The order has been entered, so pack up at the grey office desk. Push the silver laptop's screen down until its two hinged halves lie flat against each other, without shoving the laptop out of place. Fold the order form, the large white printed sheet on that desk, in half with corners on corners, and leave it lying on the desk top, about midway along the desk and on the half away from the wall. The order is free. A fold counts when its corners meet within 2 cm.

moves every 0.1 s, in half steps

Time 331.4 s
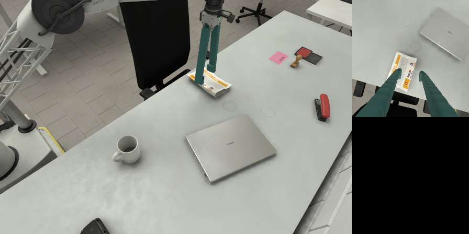C553 R544671449507600499442503419091e418570402

R502494506502466482540
R502496506501466480535
R502496506501466480500
R501498504501466480500
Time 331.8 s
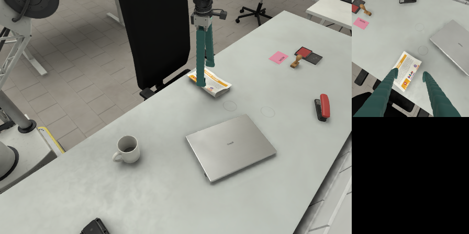C553 R544671450518598502462509408122e407557399

R503500503501466480500
R502496506501466480500
R504498505499466481500
R502500506500466483500
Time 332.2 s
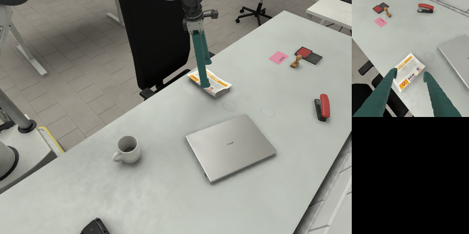C553 R545671451531595509490512401130e397547395

R501500504502466482500
R501498504502466482500
R502498506502466482500
R503502508502466482500
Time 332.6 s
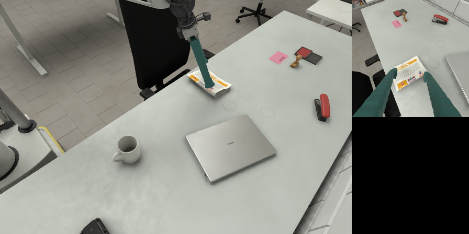C553 R546672452539590518517513402130e390540390

R502502506502466482500
R500500506502466482500
R501502504500468483500
R501504504500468483500
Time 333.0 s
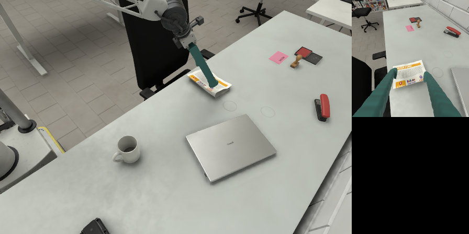C553 R546672453545585528541509409130e386536385

R500504506502466482500
R499502504502466482500
R501506504501468485500
R501510504502470487500
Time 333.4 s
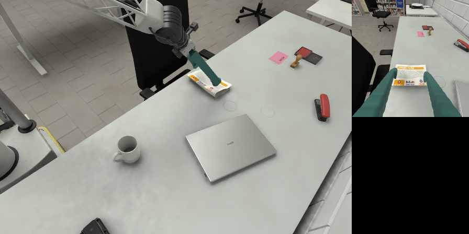C553 R547673454547580538559504420130e385535381

R501514502502476489500
R497520499501484491500
R495528498
R493532494
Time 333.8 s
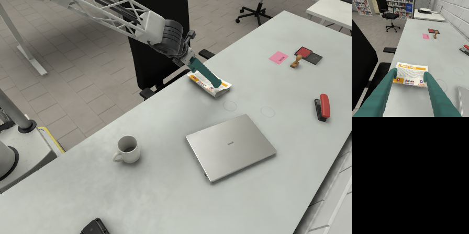C553 R546679454546577544569500428130e388536378

R493524492
R491516493
R490516491
R490514489
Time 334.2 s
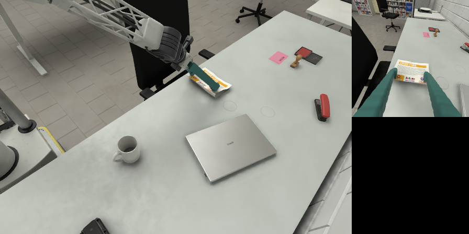C553 R544683453547577544569500427130e388536378

R490514489
R488514490
R488516490
R490514491
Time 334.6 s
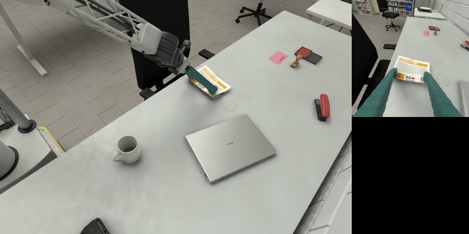C553 R542685451547577544569500427130e388536377

R490514491
R491514493
R491512493
R493512494
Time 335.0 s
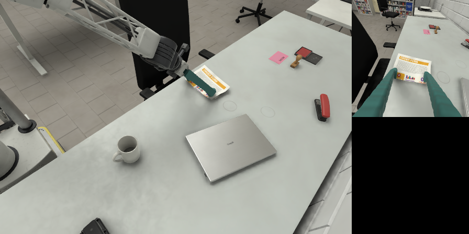C553 R540689449547577544569500427130e388536376

R493510494
R494510496
R494510496
hold
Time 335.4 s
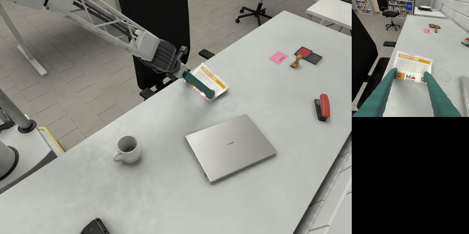C553 R540691448546577544569500427130e388536376

hold
hold
hold
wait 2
R500498500
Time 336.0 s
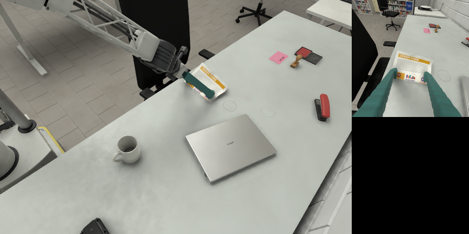C553 R539691448546577544569500427130e388536376

hold
R500496500
R500494500
R500492500
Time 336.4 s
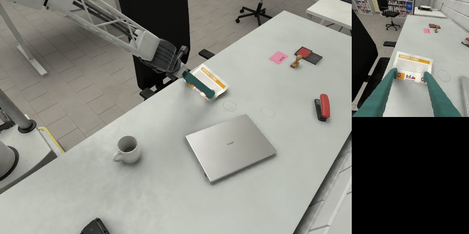C553 R540690448546577544569500427130e388536376

R500494500
R500496500
R500496500
R500494500
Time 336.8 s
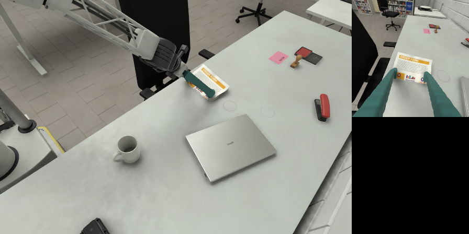C553 R540689448546577544569500427130e388536376

R501494502
R501494502
R501494502
R500494500
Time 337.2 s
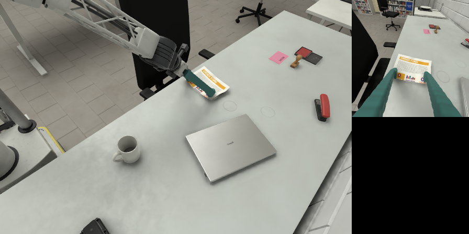C553 R540688448546577544569500427130e387535376

R500494500
R503494501
R503494501
R501496502
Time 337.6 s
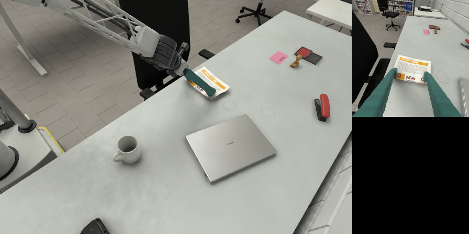C553 R540687449546577544569500427130e387535376

R500494500
R500494500
R502494499
R503494501
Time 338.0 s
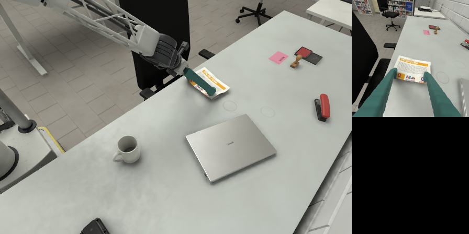C553 R540686449546577544569500427130e387535376

R501494502
R501494502
R500494500
R500494500
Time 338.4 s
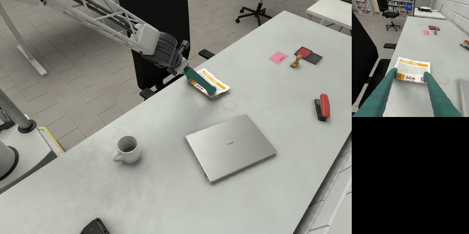C553 R541685449546577544569500427130e386535376

R501494502
R501494502
R500496500
R500494500
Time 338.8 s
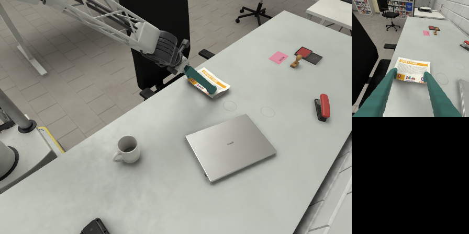C553 R541684449546577544569500427130e386535376

hold
R501494502
R503494501
R501494502
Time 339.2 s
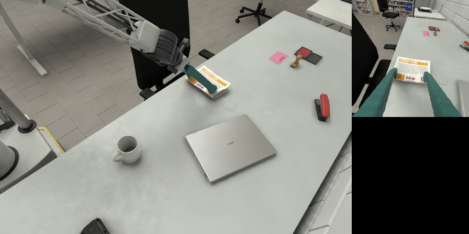C553 R541683450546577544569500427130e386535376

R500496500
R500494500
R502494499
R501494502
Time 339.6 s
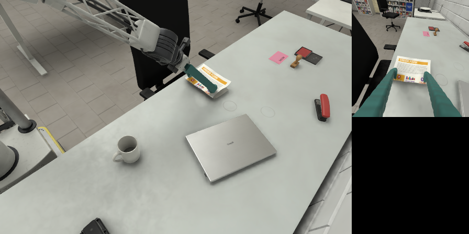C553 R541682450546577544569500427130e386534376

R501494502
R501492502
R503492501
R503490501
